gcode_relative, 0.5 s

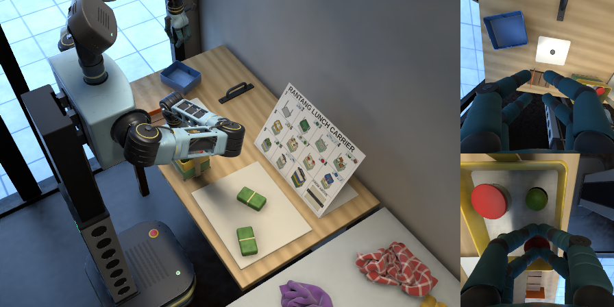R 284 33 913, 0 1 -100, -100 -1 0, 0, tips 19 -5 131, 19 8 131, -19 10 129, -19 -4 129. L 463 304 1146, 0 0 -100, 17 -99 0, 15, tips 19 15 131, 19 -15 131, -19 -15 131, -19 15 131. Base. Camera -182 -1055 2312, 34 53 -78, 84 -54 0

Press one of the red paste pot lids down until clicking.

T1 G91 G1 X7.2 Y-2.6 Z28.3 A0.0 B0.0 C0.0 S0.6
T2 G91 G1 X0.6 Y0.4 Z-0.4 A0.0 B0.0 C0.0 S14.7
